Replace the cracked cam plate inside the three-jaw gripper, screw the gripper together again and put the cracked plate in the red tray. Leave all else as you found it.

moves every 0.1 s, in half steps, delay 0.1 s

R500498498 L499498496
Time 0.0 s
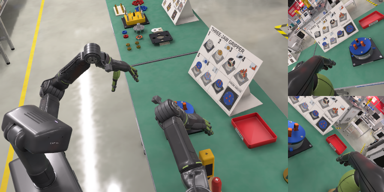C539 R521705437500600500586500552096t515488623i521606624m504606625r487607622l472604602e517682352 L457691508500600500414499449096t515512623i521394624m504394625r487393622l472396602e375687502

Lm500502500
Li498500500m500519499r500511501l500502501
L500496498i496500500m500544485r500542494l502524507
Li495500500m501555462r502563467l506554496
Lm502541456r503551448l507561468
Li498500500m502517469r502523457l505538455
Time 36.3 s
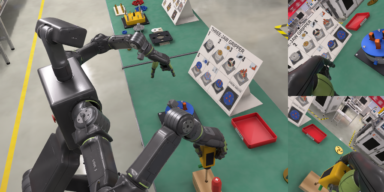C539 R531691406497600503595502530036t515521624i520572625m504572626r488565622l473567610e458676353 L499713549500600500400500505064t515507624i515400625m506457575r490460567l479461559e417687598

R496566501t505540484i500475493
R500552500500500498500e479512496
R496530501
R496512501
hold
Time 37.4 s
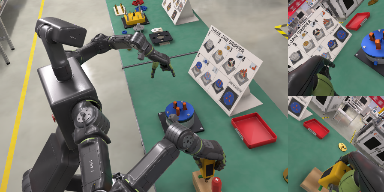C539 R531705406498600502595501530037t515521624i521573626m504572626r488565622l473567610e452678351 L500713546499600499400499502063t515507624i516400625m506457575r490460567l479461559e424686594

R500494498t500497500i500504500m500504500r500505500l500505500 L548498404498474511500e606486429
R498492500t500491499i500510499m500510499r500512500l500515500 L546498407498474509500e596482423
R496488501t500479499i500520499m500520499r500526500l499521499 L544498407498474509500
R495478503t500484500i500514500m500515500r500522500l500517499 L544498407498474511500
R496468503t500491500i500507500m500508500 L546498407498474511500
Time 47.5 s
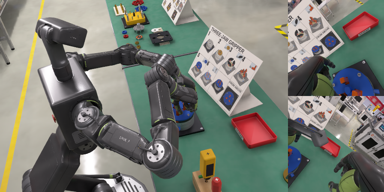C539 R519691458499600501598500520014t515526624i515568626m506543574r490540566l478539560e495660377 L521718504484598493408483464062t515506625i515401625m506456574r490460566l479461560e458684557

L496528501
L498532500
L498536500
L498534500
L498520500
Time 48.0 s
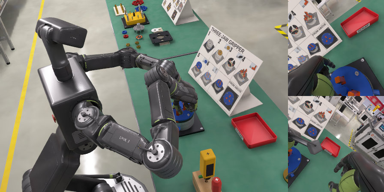C539 R519691458499600501598500520014t515526624i515568626m506543574r490540566l478539560e495660377 L521727504484598493408483464062t515506625i515401625m506456574r490460566l479461560e457689557

hold
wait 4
L496496499
hold
hold
L498498500
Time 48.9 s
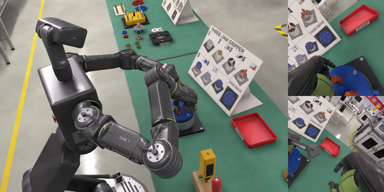C539 R519691458499600501598500520014t515526624i515568626m506543574r490540566l478539560e495660377 L521729503484599493408483464062t515506625i515401625m506456574r490460566l479461560e457690557

hold
Lt500496500i500505500
hold
Lt500496500i500505500
Lt500497500i500505500
Lt500496500i500505500
Li499500500
Lt500497499i500499500
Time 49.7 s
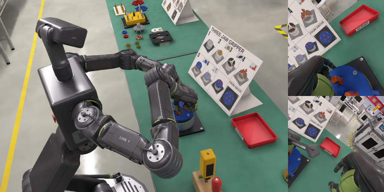C539 R519691458499600501598500520014t515526624i515568626m506543574r490540566l478539560e495660377 L521729504484598493408483464052t515499625i515409625m506456574r490460566l479461560e457690557

Lt500491501i501512501m500500499r500500499l500499499
Lt501477500i502527499m500500497r500500497l501500497
Lt502465497i503538495
Lm500500497r500500497l501500497
L496496501t501465496i502537494m500500497r500500497l501500497
L496494501t501466496m500500497
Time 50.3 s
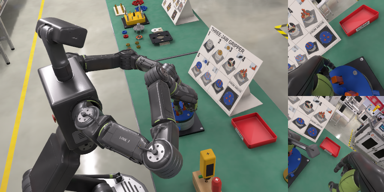C539 R519691458499600501598500520014t515526624i515568626m506543574r490540566l478539560e495660377 L521729504484599493408483464047t516496625i515410626m506456571r490460562l479461557e457690557

L498494500i503537494m500500497r500500497l500500498
L498492500m500500497l500500498
Lm500500497r500499497l500500498
L496492501
L496492501m500500497r500499498l500499499
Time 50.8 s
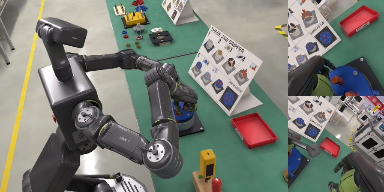C539 R519691458499600501598500520014t515526624i515568626m506543574r490540566l478539560e495660377 L521728504484599493408483464047t516496625i515411625m506456566r490459558l479461553e457689557

L496490501
hold
L498490500m500499499r500499499l500499499
L498490500
L498488500
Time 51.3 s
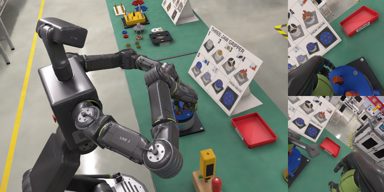C539 R519691458499600501598500520014t515526624i515568626m506543574r490540566l478539560e495660377 L521727504485599494408484464047t516495625i514411625m506456563r490458557l478460552e457689557

L496488499r499499499l500499499
hold
L498488498
L498486498
L496492501
